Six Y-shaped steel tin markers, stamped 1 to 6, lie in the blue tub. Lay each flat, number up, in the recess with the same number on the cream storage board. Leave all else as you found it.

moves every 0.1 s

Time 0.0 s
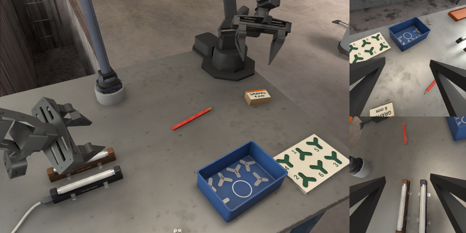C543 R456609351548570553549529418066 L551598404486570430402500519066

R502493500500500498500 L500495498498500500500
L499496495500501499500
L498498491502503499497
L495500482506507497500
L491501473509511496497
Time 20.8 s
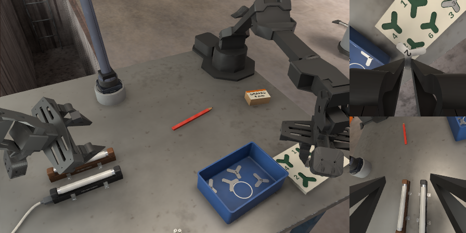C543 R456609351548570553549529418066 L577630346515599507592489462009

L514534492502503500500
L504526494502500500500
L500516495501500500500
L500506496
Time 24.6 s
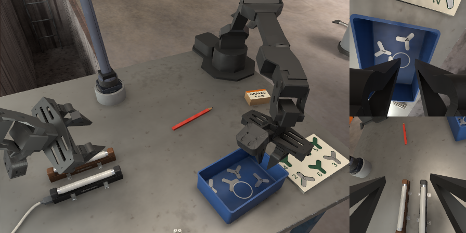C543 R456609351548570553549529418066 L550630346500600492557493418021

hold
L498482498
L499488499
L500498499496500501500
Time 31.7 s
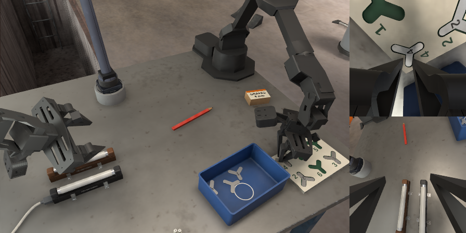C543 R456609351548570553549529418066 L568646364488599503478500402017

L492448490495487497500
L488431487493481496500
L483427486494471496500
L478433485496463496500
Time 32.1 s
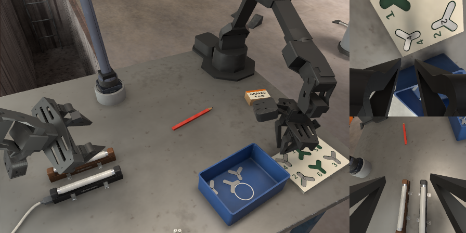C543 R456609351548570553549529418066 L566637363490600501495501400020

L474451484498456495500
L471469483500452495500
L470481483500450495500
L470489484500448496500
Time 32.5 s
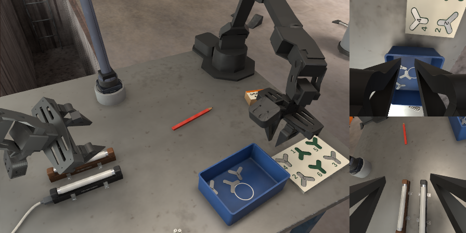C543 R456609351548570553549529418066 L557625359496600499553501415020

L471492484500448496500
L472491483499448496500
L472492484498450496500
L473495485498452496500
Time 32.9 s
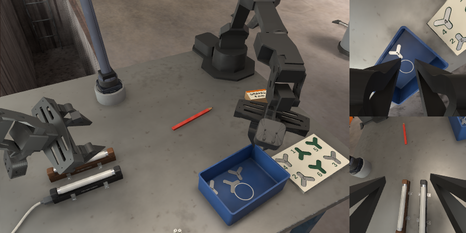C543 R456609351548570553549529418066 L549625355501600501590500455020

L476500486497459497500
L480504487497467499500
L485505490497477500500
L490503492497484501500
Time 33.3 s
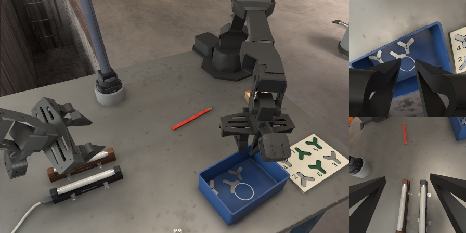C543 R456609351548570553549529418066 L541628352504600502600496504020

L493499493
hold
hold
hold
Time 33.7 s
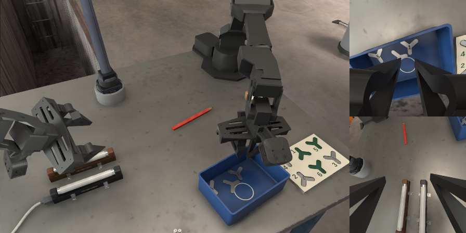C543 R456609351548570553549529418066 L540630351503600502599497511020

L501499493498500500500
L504508491
L505520492499501499500
L505529495
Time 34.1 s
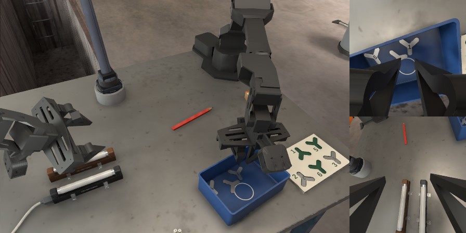C543 R456609351548570553549529418066 L540635350504600502599496511020

L502532498499501500500
L499532500499502500500
L498525500
L497519499
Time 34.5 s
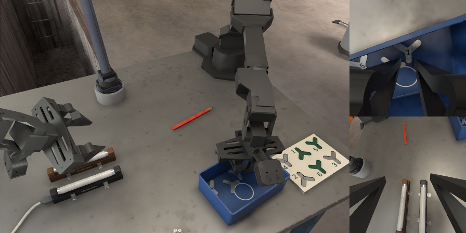C543 R456609351548570553549529418066 L541645350504600502599496510020

L497512499
L498507498
hold
L499500499
L499500499
hold
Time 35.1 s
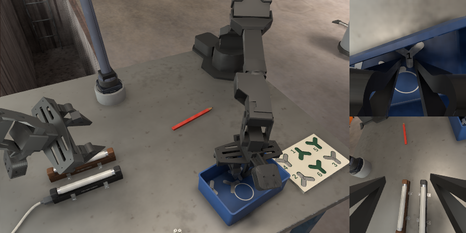C543 R456609351548570553549529418066 L540648350504600502599496509020

L499500499500500500480
hold
hold
hold
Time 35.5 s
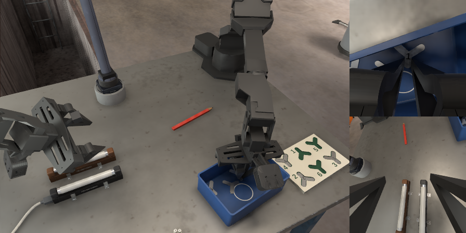C543 R456609351548570553549529418066 L541648350504600502599496510009

hold
hold
L499480495497500500500
L502460492495500500500
L504437491
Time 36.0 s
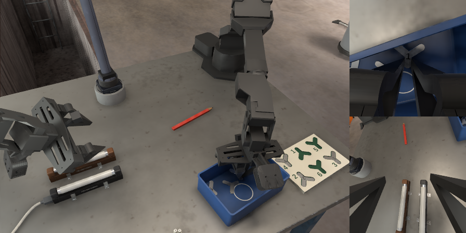C543 R456609351548570553549529418066 L541647350504600503599496510009

L507417491494501500500
L513411495494512500500
L519420502495524500500
L525442507497539500500
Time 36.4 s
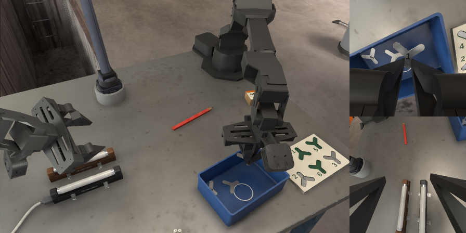C543 R456609351548570553549529418066 L543629350504600502600496498009

L529462511498547500500
L531476513499552500500
L532485516499554499500
L532486516499554500500
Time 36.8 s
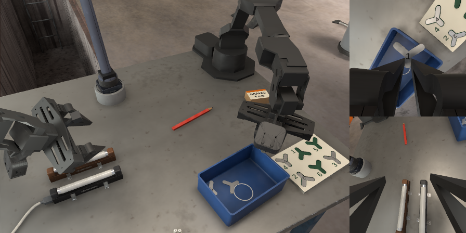C543 R456609351548570553549529418066 L552625354505600503581498442009

L532485516499554500500
L532485516500554500500
L532485516500554500500
L531486516500554500500
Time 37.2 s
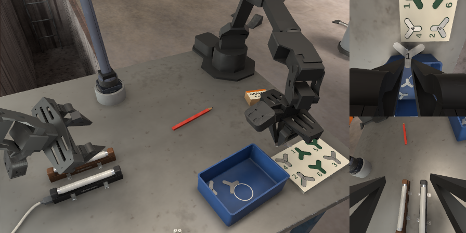C543 R456609351548570553549529418066 L562626360505600504529502404009

L531486516499554500500
L532486516499554500500
L533486517500554500500
L534487517500554500500
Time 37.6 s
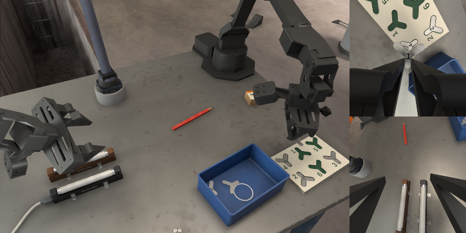C543 R456609351548570553549529418066 L572626366506600504465506406009

L534490517501553500500
L533503516501550501500
L530518515502545502500
L521530511501532501500
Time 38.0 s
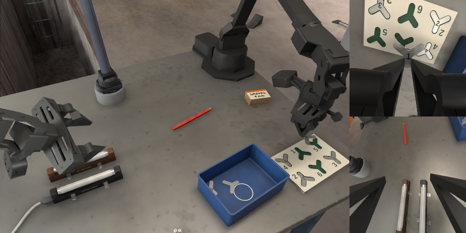C543 R456609351548570553549529418066 L582630371506600506418508444009

L512536507500517500500
L504536503500507500500
L501528500
L501516499
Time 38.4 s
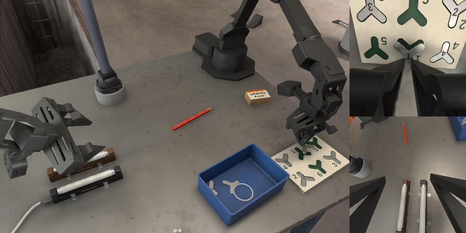C543 R456609351548570553549529418066 L585640373506600506410508457009

hold
hold
hold
L499499497498500500500
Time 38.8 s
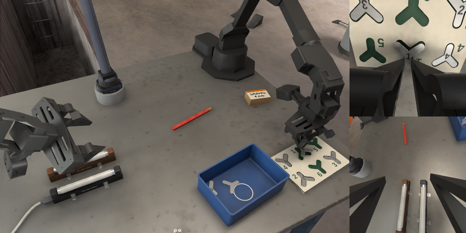C543 R456609351548570553549529418066 L585643373506600505410508457009

L498501495
L498502495498500501500
L497503497499500501500
hold
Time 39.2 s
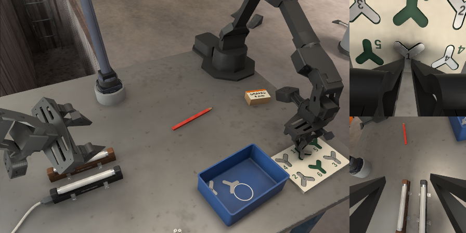C543 R456609351548570553549529418066 L584645373505600505410507457009

L499500498
hold
hold
hold
L499499499500500500500
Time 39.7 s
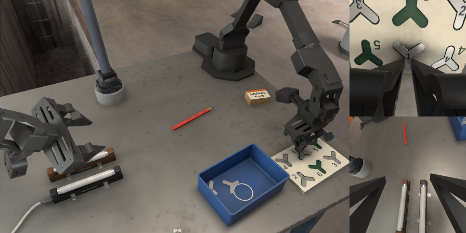C543 R456609351548570553549529418066 L584645372505600505410507457009

L499499500500501500500
hold
L499497499500501500500
hold
hold
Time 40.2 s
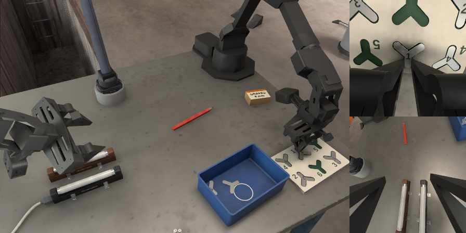C543 R456609351548570553549529418066 L584646373505600505410507457009

hold
hold
L500496498499501500510
L500496498499501500505
hold
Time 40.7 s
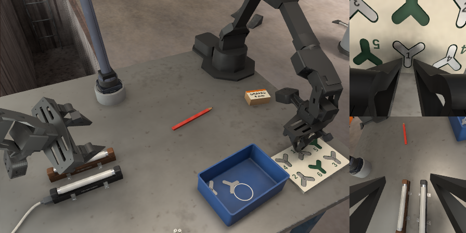C543 R456609351548570553549529418066 L584646373505600506410507457017

hold
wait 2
L498481494497497499503
L495465491495493499500
L490445488494486498500
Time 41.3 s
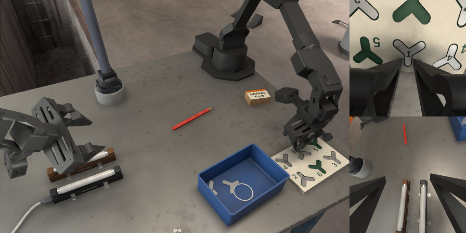C543 R456609351548570553549529418066 L584645373504600507411507455017

L483430484493479497500
L475435481494468498500
L468451480495460499500
L463466478494454499500
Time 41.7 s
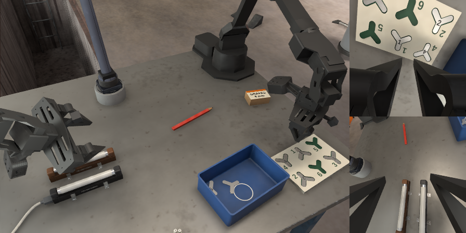C543 R456609351548570553549529418066 L577631369505600507431508428017

L462476477493451500500
L460484476493449500500
L460489476494448501500
L460490476495448502500
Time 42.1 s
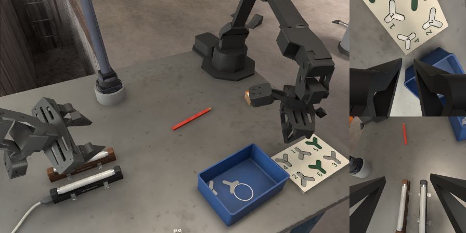C543 R456609351548570553549529418066 L566626363503600503485504401017

L460491476495449502500
L461492476495449503500
L462492476496448503500
L462492476496448503500
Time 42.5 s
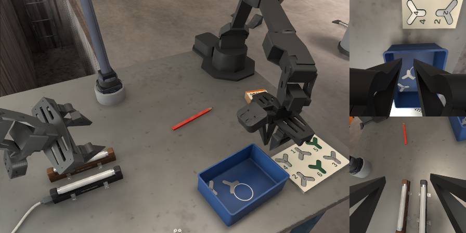C543 R456609351548570553549529418066 L553626356500600501545501411017

L462491477496448504500
L461491477496448504500
L461490477497449505500
L462490478498448505500
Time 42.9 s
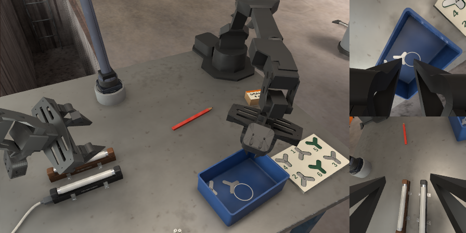C543 R456609351548570553549529418066 L542626350497600498589502454017

L463490478498449505500
L464491479498449505500
L464493480498452505500
L468497482498458505500
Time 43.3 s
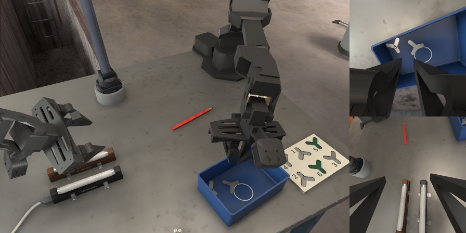C543 R456609351548570553549529418066 L531626344494600495599506514017

L473502484497466504500
L480506488498476502500
L486507492498484501500
L492503495
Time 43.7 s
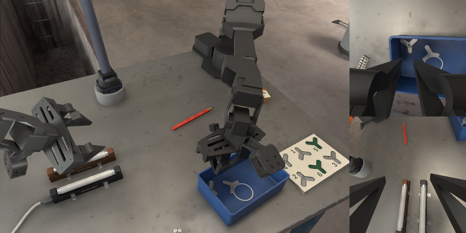C543 R456609351548570553549529418066 L524630341494600494589508546017

hold
hold
hold
L498503498499500501483
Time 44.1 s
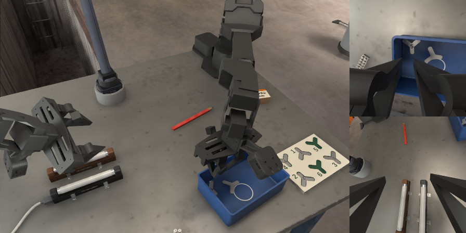C543 R456609351548570553549529418066 L523631340494600493587509548017

L497511497499501501500
L497521497500501501500
L497527497
L497528498500501500500
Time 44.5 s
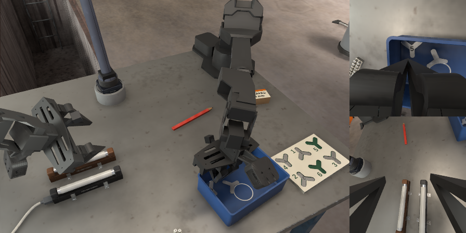C543 R456609351548570553549529418066 L523639339494600494587509548000

L497525498
L497520499
L497516499
L497511499
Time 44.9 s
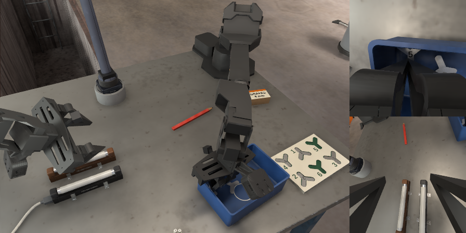C543 R456609351548570553549529418066 L522647339494600494588508548000

L498507499
L498502499
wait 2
L503490498498501501500
L507484497497501501500
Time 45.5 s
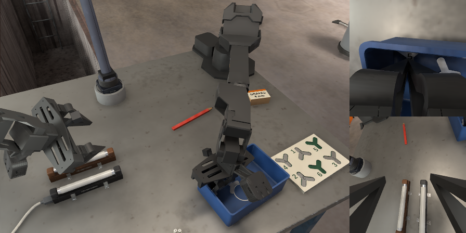C543 R456609351548570553549529418066 L522648339494600494588508548000

L513482497
L517482498
L520482498
L520482497
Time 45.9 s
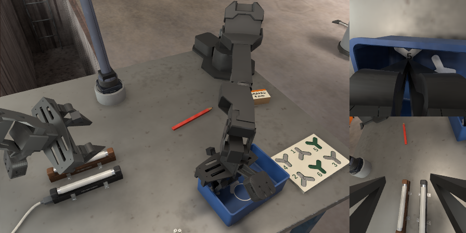C543 R456609351548570553549529418066 L525648340493600495588509546000

L516482496
hold
hold
hold
L502475494495499501500
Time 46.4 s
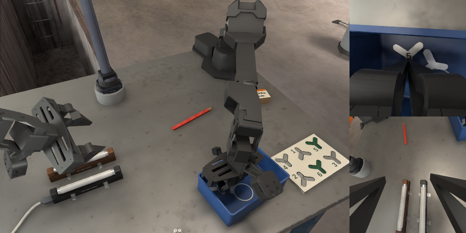C543 R456609351548570553549529418066 L528648340493600495588509546000

L500471493495498501519
L500474494498494498500
L500479495501490494500
L500484496502486492500
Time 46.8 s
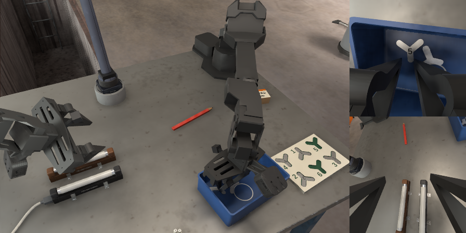C543 R456609351548570553549529418066 L529645339497600496584505554019

L498494499504486491500
L498497499502490493500
L499499499501495496500
L500501498
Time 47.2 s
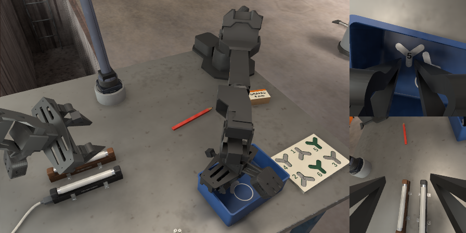C543 R456609351548570553549529418066 L528647340504600501578496562019

L500502497
L500501496
L500501496
L500500497498500500500
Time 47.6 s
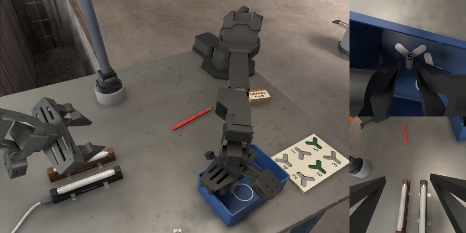C543 R456609351548570553549529418066 L528648340504600501578496562019

hold
hold
L500499499499500500480
hold
hold
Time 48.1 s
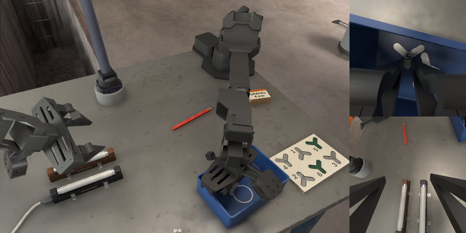C543 R456609351548570553549529418066 L528648340504600500578497563010

hold
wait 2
L498479498497500500500
L498459496495500501500
L498438497492499501500
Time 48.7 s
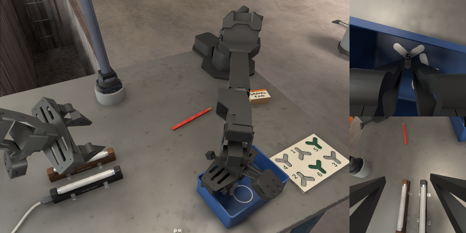C543 R456609351548570553549529418066 L528648340504600502578496563009

L499417496489499502500
L508409499486500503500
L521418507488502503500
L541441517492504502500
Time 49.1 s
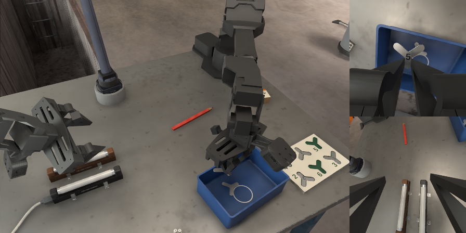C543 R456609351548570553549529418066 L530628342502600493579502561009

L560464523495504501500
L572481528498504500500
L576489531499504500500
L574491532499505500500
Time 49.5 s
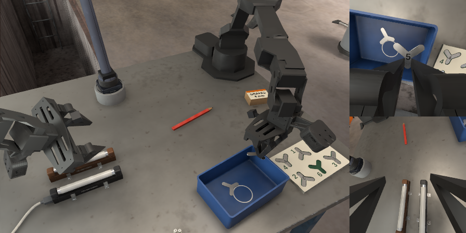C543 R456609351548570553549529418066 L550626350502600494582501557009

L570491533499505500500
L568491533499505499500
L567492533500505499500
L568492533500505499500
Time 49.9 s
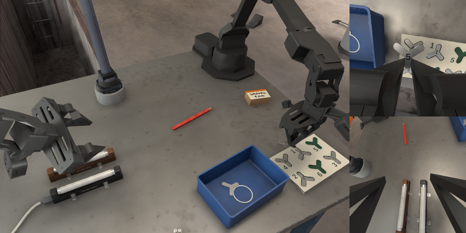C543 R456609351548570553549529418066 L574629362502600499586499550009

L570494534500505499500
L568503532501505499500
L563513529502504499500
L545523520501503499500
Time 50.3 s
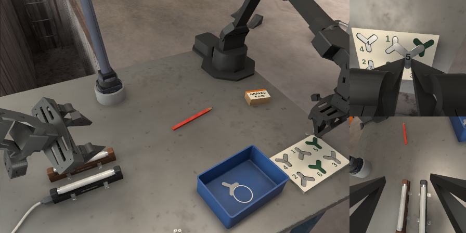C543 R456609351548570553549529418066 L596633373502600502589497545009

L527531512
L511531505500502500500
L503523501
L501512500
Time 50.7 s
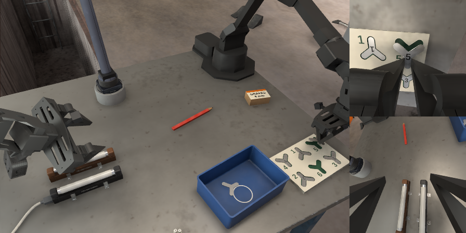C543 R456609351548570553549529418066 L600643375502600503590497544009

hold
L501500499
hold
hold
L500498498
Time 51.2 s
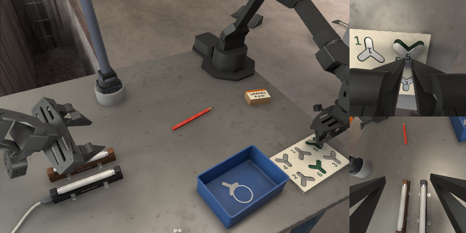C543 R456609351548570553549529418066 L600644375502600503590497544009

L500499497
L499500497500500500500
L499501497
L499500497
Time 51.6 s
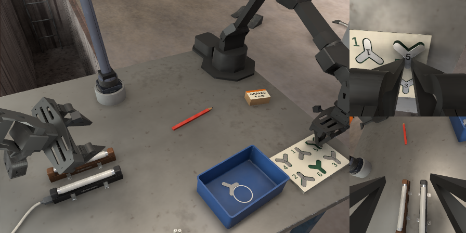C543 R456609351548570553549529418066 L600645375501600504590497543009

L500498497499500500500
hold
hold
hold
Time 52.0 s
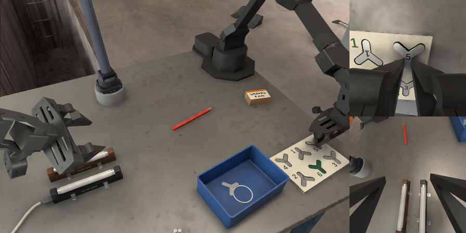C543 R456609351548570553549529418066 L600646376501600505590497544009

L501495496499500500510
L501495496499500500505
L501495496
L501494496498500499500
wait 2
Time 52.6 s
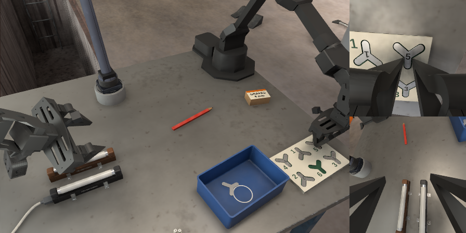C543 R456609351548570553549529418066 L600646376501600505590497544014

L499481493497500499536
L496466490496500498500
L489448487495499498500
L481432481494499497500
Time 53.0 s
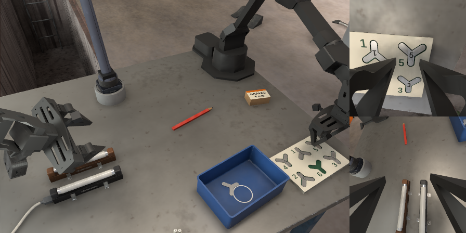C543 R456609351548570553549529418066 L598641375500600506589497545039

L466430474493499497500
L451439468
L439457464495500497500
L432470462
